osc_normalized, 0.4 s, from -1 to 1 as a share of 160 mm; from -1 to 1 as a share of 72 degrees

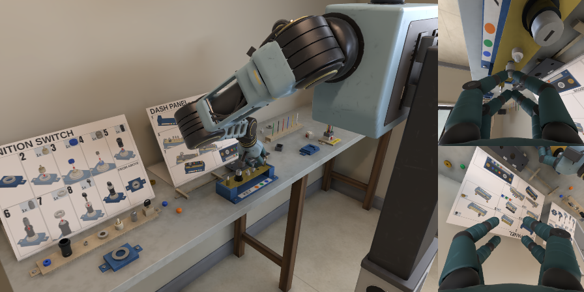R 542 -130 1161, 45 32 -84, -57 82 0, 37, tips 19 -26 131, 19 27 131, -19 26 131, -19 -26 131. L 431 -84 904, 20 -53 -82, 94 35 0, 5, tips 19 9 130, 19 -12 130, -19 -5 130, -19 7 131. Base. Camera -215 706 1454, 65 -62 -44, -68 -73 1

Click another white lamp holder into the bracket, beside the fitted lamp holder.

[0.000, 0.000, 0.000, 0.000, 0.000, 0.000, 0.34, 0.000, 0.000, 0.000, 0.000, 0.000, 0.000, 0.000, 0.000, 0.000, 0.000, 0.000, 0.000, 0.009, -0.013, -0.013, 0.000, 0.000, 0.000, 1.00, 0.000, 0.000, 0.000, 0.000, 0.000, 0.000, 0.000, 0.000, 0.000, 0.000, 0.000, 0.000, 0.000, 0.000, 0.000]
